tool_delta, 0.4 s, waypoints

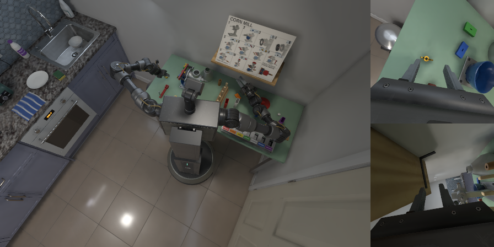R 361 1254 881, -55 -25 80, -24 96 13, 34. L -245 1421 1062, 33 88 35, 93 -24 -28, 59. Base. Camera 1489, -4 92 38, 100 5 0

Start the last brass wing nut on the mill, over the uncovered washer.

R500500500 L498488522522499515500 B500500500
